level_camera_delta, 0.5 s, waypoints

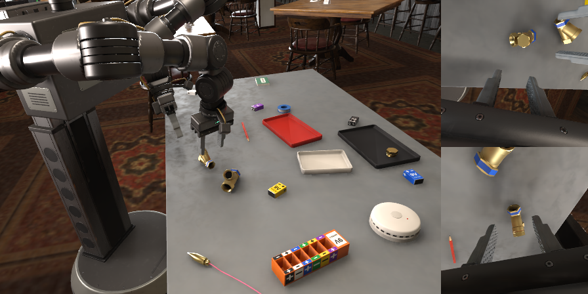R -67 461 786, -14 97 21, -83 0 -56, 55. L -168 450 857, 26 88 -40, 18 -45 -87, 40. Base. Camera 547, -4 51 86, 100 9 0

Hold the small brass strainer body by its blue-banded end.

R500513502500500500500 L544513512461468501500 B500500500
